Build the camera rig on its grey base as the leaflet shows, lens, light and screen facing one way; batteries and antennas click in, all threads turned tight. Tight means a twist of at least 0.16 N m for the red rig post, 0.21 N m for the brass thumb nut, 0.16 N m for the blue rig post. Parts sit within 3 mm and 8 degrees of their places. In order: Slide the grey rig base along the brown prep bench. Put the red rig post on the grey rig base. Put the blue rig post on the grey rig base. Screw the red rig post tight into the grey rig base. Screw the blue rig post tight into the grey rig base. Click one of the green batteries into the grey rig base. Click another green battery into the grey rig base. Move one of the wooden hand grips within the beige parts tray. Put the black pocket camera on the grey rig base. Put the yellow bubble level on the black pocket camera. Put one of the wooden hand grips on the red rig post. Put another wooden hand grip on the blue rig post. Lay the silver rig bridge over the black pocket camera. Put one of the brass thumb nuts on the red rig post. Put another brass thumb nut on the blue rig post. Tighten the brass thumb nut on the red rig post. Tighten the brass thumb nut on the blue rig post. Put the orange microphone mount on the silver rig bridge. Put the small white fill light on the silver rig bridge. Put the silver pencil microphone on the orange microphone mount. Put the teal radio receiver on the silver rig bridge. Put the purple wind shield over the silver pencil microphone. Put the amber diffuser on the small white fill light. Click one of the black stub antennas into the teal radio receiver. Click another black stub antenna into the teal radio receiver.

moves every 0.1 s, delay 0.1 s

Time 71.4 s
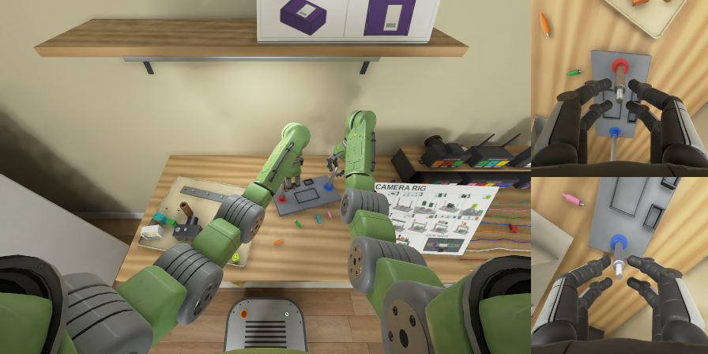C552 R582662384499600501424499565022t518481647i518519647m482519646r482481647e566610309 L525662366499600498448501585022t518519647i518481647m482481647r482519646e486607300 E500552

R491498501500445500500 L492499503500445500500
R491498500500445500500 L491499502500445500500
R491498498501445500500 L491499500500445500500
R491499496501445500500 L491499499500445500500
R491499494500445500500 L491499497500445500500
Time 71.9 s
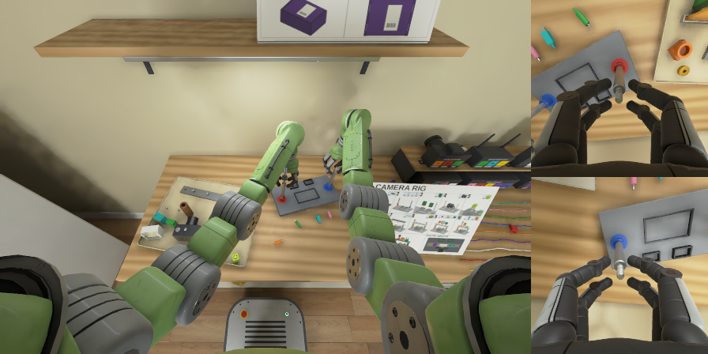C552 R578661385498600500406499467022t518481647i518519647m482519646r482481647e564608309 L521662368500600499400500497023t518519647i518481647m482481647r482519646e484605300 E500552

R492499493500445500500 L491499495500445500500
R494499492500445500500 L491499494500445500500
R495498491501445500500e499498500 L493499493500445500500e495500494
R497499490500445500500 L495499491500445500500
R499499490500445499500 L496499490500445500500
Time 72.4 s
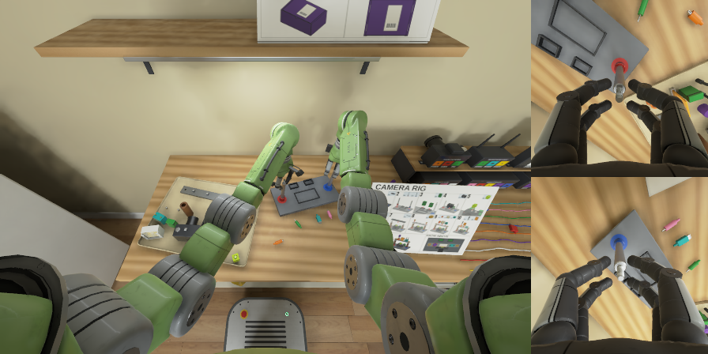C552 R575662381499600499492498400022t518481647i518519647m482519646r482481647e562608306 L517662366501600500462501407023t518519647i518481647m482481647r482519646e481605296 E500552

R501499490501445500500 L498499490500445500500
R502499491500445500500 L499499491500445500500
R503499492500445500500 L501499491500445500500
R505499493500445500500 L503500491500445500500
R506499494500445500500 L505499493500446500500e503500498
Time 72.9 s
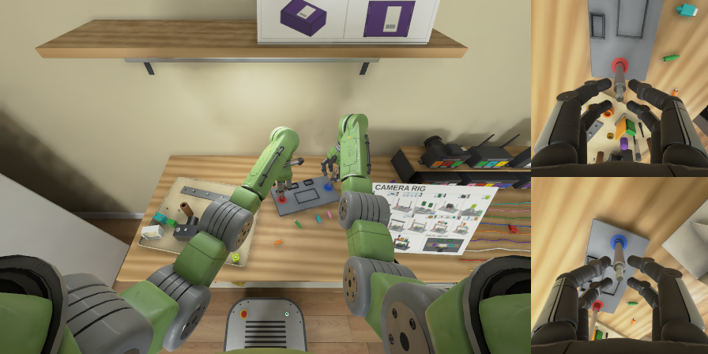C552 R577662377501600498582499443022t518481647i518519647m482519646r482481647e562606302 L518662361500600501561501421023t518519647i518481647m482481647r482519646e480601293 E500552

R506498496500449500500e501497500 L505499494500449500500e504502500
R504499497500468500500 L503499496500468500500
L500499497500489500500
hold
Re499489500
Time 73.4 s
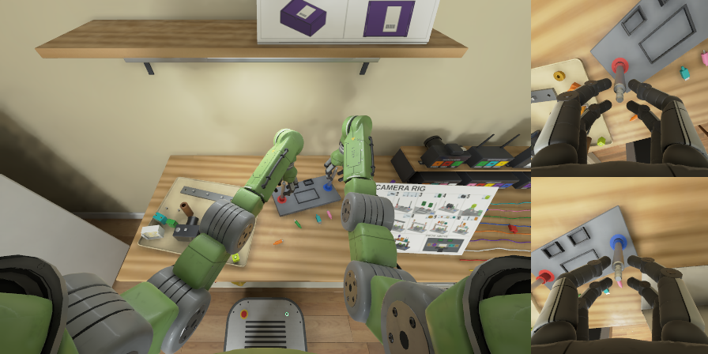C552 R579662377501600499599499489022t518481647i518519647m482519646r482481647e563605301 L519662360499600501591501459023t518519647i518481647m482481647r482519646e481601292 E500552

L499499499
hold
Rt500503500i500497500m500498501r500504500 L499500499t500497500i500503500m500503500r500498500
R499500499t500505500i500495500m500496501r500506500 L499501499t500495500i500505500m500505500r500496500
Rt500505500i500495500m500496500e499494500 Lt500495500m500505500r500496500
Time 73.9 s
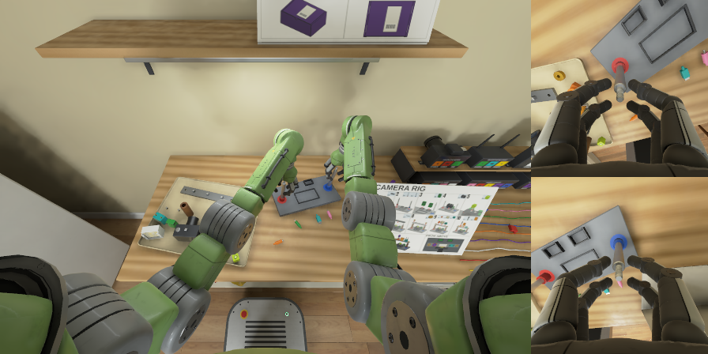C552 R579662377501600499599499488020t518482647i518518647m482519647r482482647e563604301 L519662360499600501591501459020t518518647i518482647m482482647r482518646e481601292 E500552

Rt500505500i500495500m500494500r500506500 L499500499t500495500i500505500m500505500r500495500
R499500498t500501499i500499499m500498499r500502499 Lt500499500i500505500m500505500r500495500
R499500498t500513494i500482492m500481492r500518491 Li500501500
R498500498500504500500t500524487i500466480m500467480r500533479 L498500499500504500500t500492497i500510496m500509496r500492497
R496499500500523500500t500532480i500457469m500460470r500540470 L496500501500523500500t500479490i500527486m500525486r500476487
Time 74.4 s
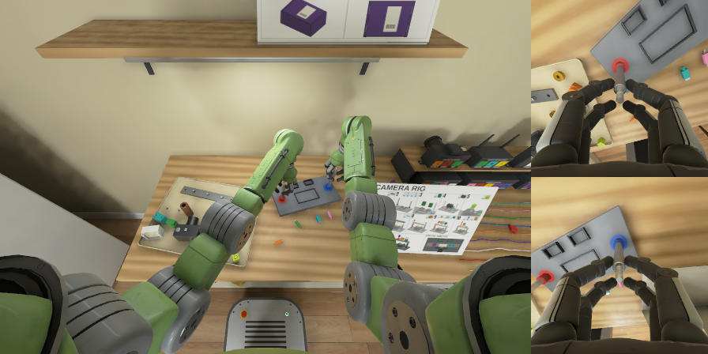C552 R579663377501600499599499488011t518486646i518513646m482507644r482494643e563604301 L519662360499600501591501458014t518515647i518486647m482489647r482512646e481602292 E500552

R493499501500544500500i500458470m500466474r500534474 L494499503500543500500t500469482i500540473m500536474r500464475
R492498503500553500500t500532481i500458470m500465475r500534475 L493499505500553500500i500540472
R493498504500554499500 L494499506500555499500i500540473m500530479r500469479
R494498505500555499500e499501505 L496498507500555499500e500509508
R495498506500556500500 L498498507500555500500t500471483i500541473m500531479r500469479
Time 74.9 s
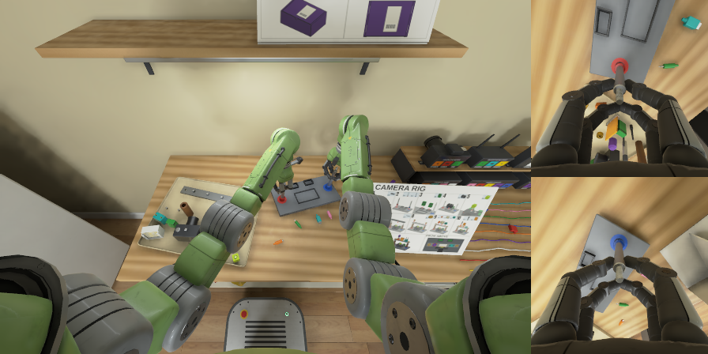C552 R576662379500600498547498412009t518488645i518513645m482506643r482496642e562605303 L517662363501600500518500402009t518512646i518487646m482496642r482506643e480605294 E500552

R497498507500556500500 L499498507501555500500r500468478
R499498507500555500500 L501498507501556500500
R501498506501555500500 L503498506500555500500
R502498506500555499500 L504499505500555500500
R504498505500555499500 L506498503500555499500i500540473m500530479r500469479
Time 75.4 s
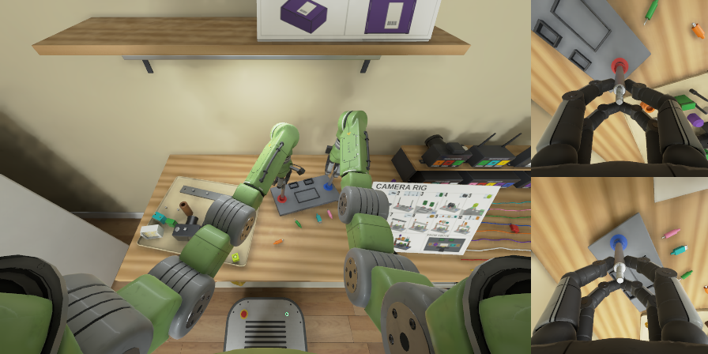C552 R576661383499600499447498415009t518488645i518513645m482505643r482496642e563606307 L518661367500600500424500435009t518512646i518487646m482496643r482506643e482605299 E500552

R505498504500555500500 L507498502500555499500
R506498503500555500500 L507499500500555500500
R507498501500555500500 L507498498500555500500
R507498499500555499500 L507498496500555499500t501472484i500540474m500529480r500470480
R507498498500555499500 L507498495500556499500
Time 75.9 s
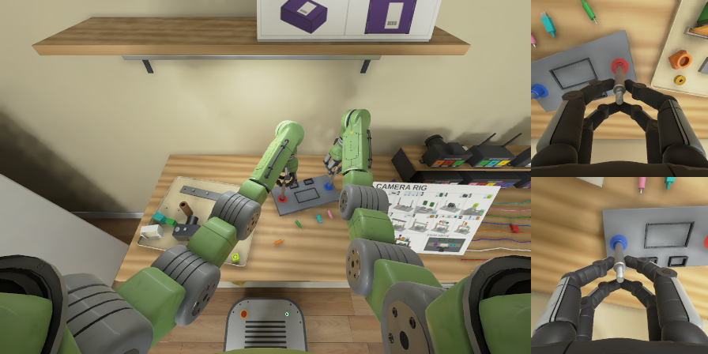C552 R579661385499600500400499504009t518488645i518513645m482505643r482496642e565609309 L523661368500600499406501534009t518512646i518487646m482496643r482506643e485606301 E500552

R507498496500555500500 L505498493500556500500
R506498495500555500500 L504498491500555500500
R505498493500555499500 L503499490500555500500
R504498492500555499500 L501499490500555500500
R503498491500555500500 L499498489500555500500
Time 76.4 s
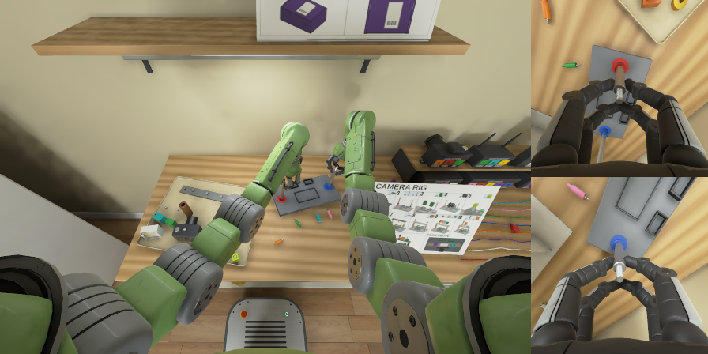C552 R583661383500600501453499588009t518488645i518512645m482505643r482496642e566613307 L526661365499600499483501599009t519512646i518487646m482496643r482506643e486610299 E500552

R501498491500555500500 L497499489500555500500
R499498491500555499500 L495499490500555500500
R498498490500556499500 L494499491500555500500
R496498491500556500500 L492499492500555500500
R495498492500551500500 L492498494500551500500
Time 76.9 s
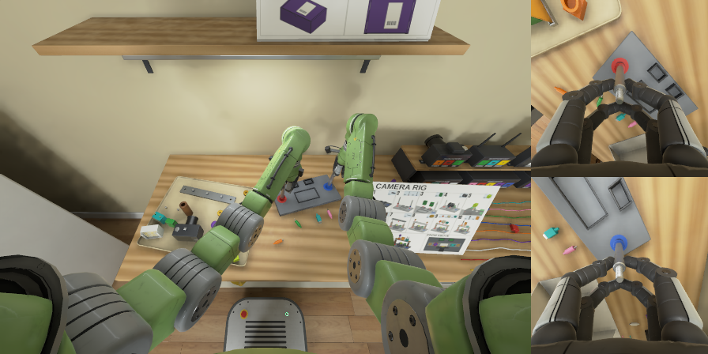C552 R583661378501600501554499584009t518488646i518512645m482505643r482496642e565618305 L524661360499600500577500564009t519512646i518488646m482496643r482506643e485616296 E500552

R496498495500531500500 L494498496500531500500
R498498498500511500500 L496498498500511500500
R499498498500502500500 Lt499472484i501539474
hold
Rt501524487i499466479m500472482r500527482 Lt499478489i501531483m500523486r500477486
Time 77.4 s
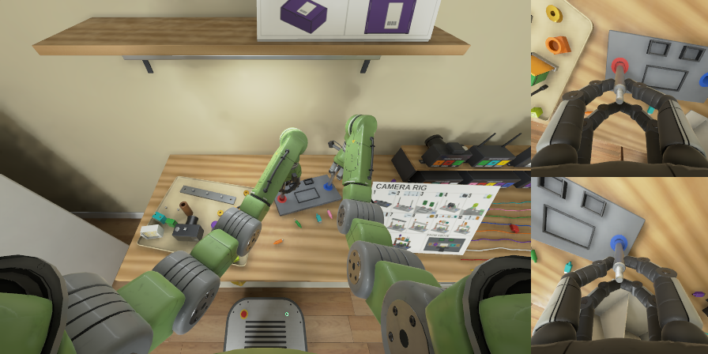C552 R582661377501600500575499566009t518488646i518512645m482505643r482496642e565619304 L523661360499600500592501540009t519512646i518487646m482496643r482506643e484617295 E500552

Rt500509496i500487495m500490495r500510495 Lt500492497i500511496m500508496r500491496
R499497499t500499500i500500501m500500501r500500501 Lt501500500i500499500m500499500r500501500
Rt500499500i500501500m500501500r500499500 Lt501501500
R499498498t500499500i500502500m500501500r500499500 Lt501501500i500499500m500499500r500501500
Rt500499499i500502499m500501499r500499499 Lt500502500i500498500m500499500r500501500
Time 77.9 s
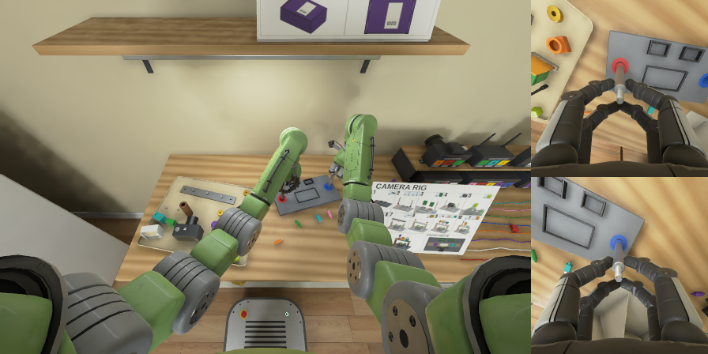C552 R582661378501600500575499566015t518485646i518515646m482508644r482494643e565618304 L523661360499600500592501540014t519516647i518485647m482494643r482508644e484617295 E500552

R499498499500496500500t500497499i500503499m500503499r500497499 L499498499500496500500t500504499i500496499m500494500r500505500
R501498502500477500500 L502498501500477500500t499505499i500495500m500491502r500508502
R503498504500456500500t500498500i500502500m500505501r500494501 L505498503500456500500i500497500m500490502r500508502
R503498505500447500500t500499501i500502501m500506502r500492503 L505499504500447500500t500501500m500492502r500507502
R501499506500446500500m500507503r500492503 L504499505500445500500m500495501
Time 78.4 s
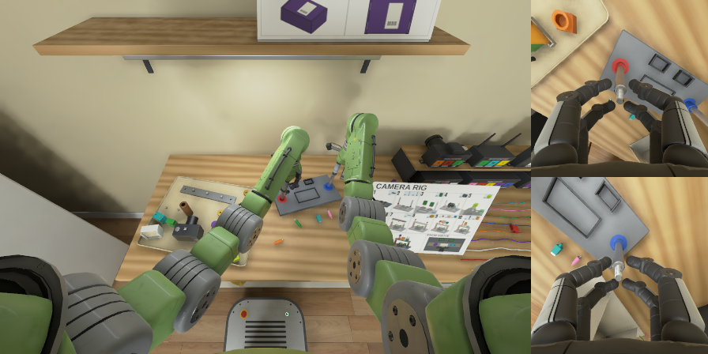C552 R584661380501600500529499596020t518482646i518518646m482513644r482488644e566616306 L525661362499600499557501582023t518520646i518481646m482484645r482516646e486613297 E500552

R500499507501445500500m500506502r500493503 L502499506500445500500m500497501r500503501
R498498507501445500500i500501500 L500498507500445500500m500498501
R496498506500445500500t501499500i500501500r500497501 L498498507500445500500
R494499505500445500500 L496499506500445500500
R493498504501445500500 L494499506500445500500
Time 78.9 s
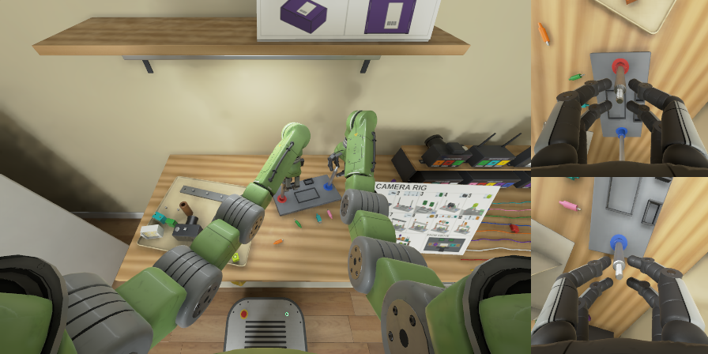C552 R582661384499600501424499565023t519481646i518519646m482518646r482481647e566611309 L525661366500600499447501585023t519520646i518481646m482481646r482519646e486606300 E500552

R492498503501445500500e497488503 L493499505500445500500e498501506
R491499501500445500500e497488502 L493499504500445500500e498504505
R491499499500445500500 L491499502500445500500
R491499498501445500500 L490499500500445500500
R490499496501445500500 L490499498500445500500
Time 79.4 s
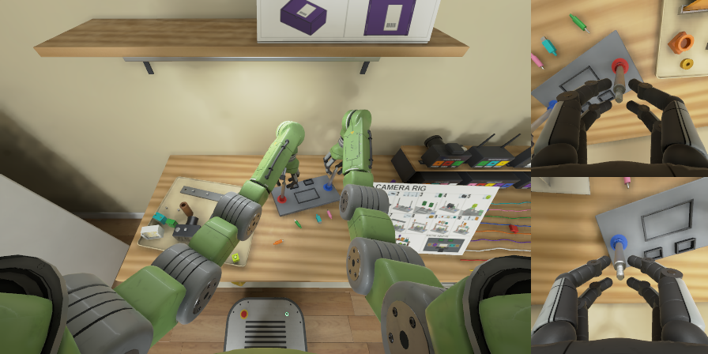C552 R578662385498600500403498477023t519480646i518519646m482518646r482481647e564608309 L521662368501600499400501508023t519520646i518481646m482481646r482519646e484607301 E500552

R491498494500445500500 L491499497500445500500
R493498493500445500500 L491499495500445500500
R494499492500445500500 L492499494500445500500
R495499491500445500500e498499499 L493499493500445500500e497499496
R497499491501445500500 L495499492500445500500
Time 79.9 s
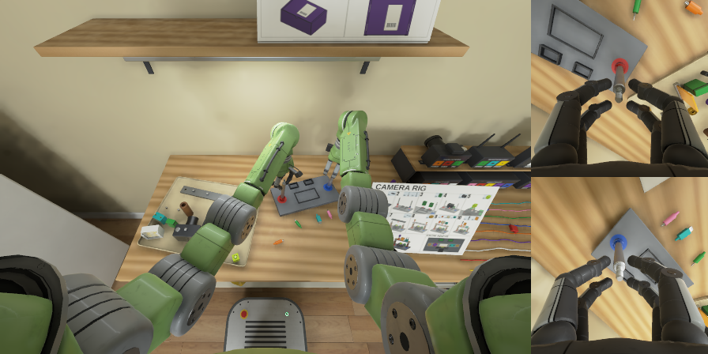C552 R575662382499600499482498402023t519480646i518519646m482518646r482481647e563607307 L517662366501600501453501412023t519520646i518481646m482481646r482519646e481606297 E500552

R499499491501445500500 L496499491500445500500
R500499490500445500500 L498499490499445500500
R502498490500445500500 L500499490499445500500
R504499491500445500500e501498498 L501499491500445500500e501496495
R505499493500445500500e501501500 L503500491500445500500e501497496
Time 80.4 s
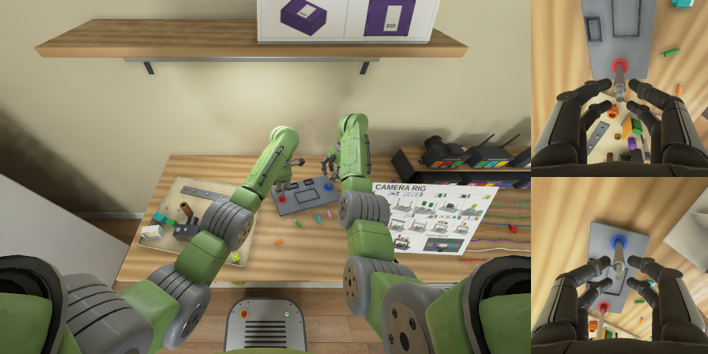C552 R576662378500600498569499427023t519480646i518519646m482518646r482481647e562607303 L517662362500600501543501410023t519520646i518481646m482481646r482519646e480604293 E500552

R506499495501445500500 L505500492500445500500
R506499496501449500500 L505499494500449500500
R504499497500468500500 L502499496500469500500
R500498498 L500499498500489500500
hold
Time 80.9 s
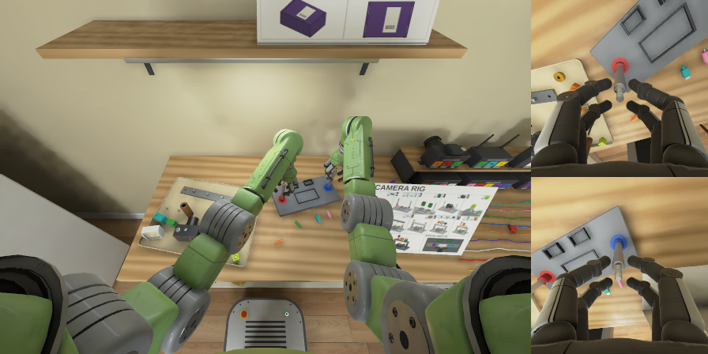C552 R579663377501600499599499489023t519480646i518519646m482518646r482481647e563607301 L519663360499600501591501459023t519520646i518481646m482481646r482519646e481601292 E500552

hold
hold
hold
R499500499t500504500i500496500m500496500r500505500 L499500498t500495500i500504500m500504500r500495500
R499501499 Lt500491500
Rt500504500i500496500r500505500 L499500499t500496500i500504500m500504500
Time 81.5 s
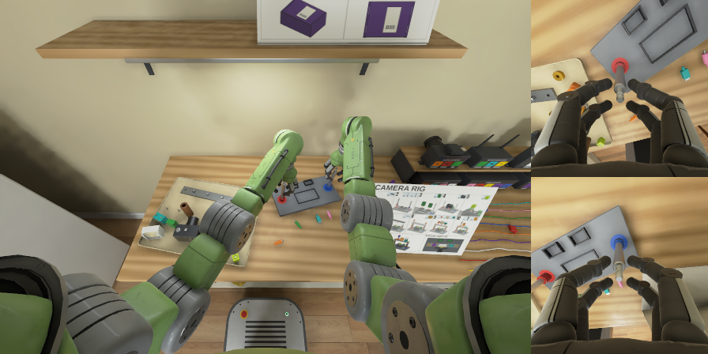C552 R579663377501600499599499488018t519483646i518517646m482516646r482484647e563607301 L519663360499600501591501459016t519516646i518483646m482483646r482516647e481601292 E500552

Rt500504500i500495500m500496500r500505500 Li500505500m500504500r500495500
Rt500504500m500496500r500504500 Lt500502500m500504500r500496500
R499499499500503499500t500499500i500495500 L498500499500504500500i500499500m500504500
R496499500500523499500t500506497i500491496m500493497r500509496 L496500501500524500500t500487495i500517493m500516493r500484493
R493499501500544500500t500519491i500473486m500476487r500525486 L494499503500544500500t500475487i500533480m500531481r500469480
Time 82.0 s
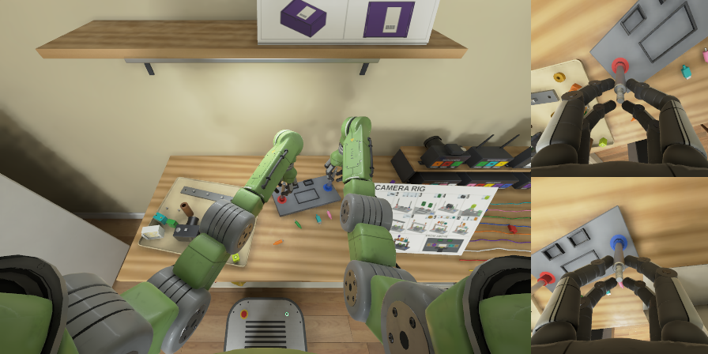C552 R578663377501600499594499465012t519485646i518513646m482509645r482492645e563607302 L518663361499600501578501438011t519514646i518487646m482493644r482506644e481602292 E500552

R492499503500553500500t500530483i500461473m500464475r500538473 L493499505500553500500t499467480i500544468m500539470r500461469
R492499504500554500500t500532481i500458469m500464474r500535473 L494499506500556499500t499469481m500534474r500465473
R493498504500554500500i500457469m500465474r500535473 L496498507500556499500i500543469m500534475
R495498505500555500500 L498498507501556500500
R497498506500555500500 L500498507501556500500
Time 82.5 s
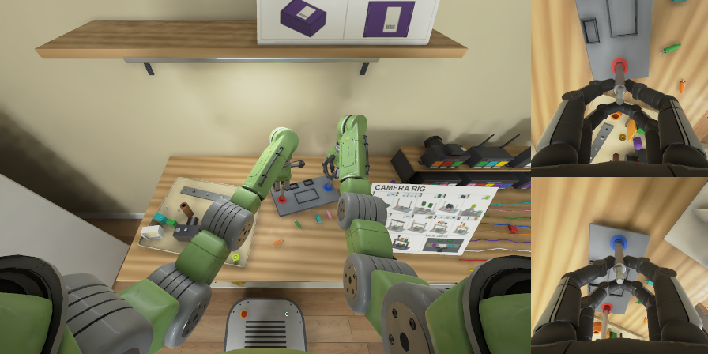C552 R575663380499600498518498402008t519488645i518513646m482506643r482496643e562610305 L517663365500600501485501401009t518512645i518488646m482495642r482504642e480605295 E500552

R498498507500555500500 L501498507500556499500
R500498507500555499500 L503498506500556499500
R501498506501554499500 L505498505500556500500
R503498506501554500500 L506498503501556500500
R504498505500555500500 L506498501501556499500
